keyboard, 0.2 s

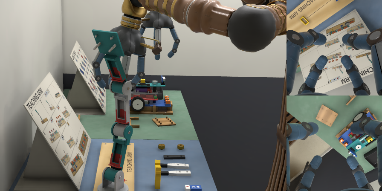R 64 355 1950, 0 100 0, -2 0 100, 89, tips 0 -54 179, 55 0 179, 0 55 179, -55 0 179. L -79 355 1401, -24 97 -4, 23 2 -97, 51, tips 0 35 179, 35 0 179, 0 -35 178, -35 0 179. Base. Camera 652, 1 27 96, 100 -2 0

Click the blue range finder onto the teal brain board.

R> a5 r8 s21 L> x1
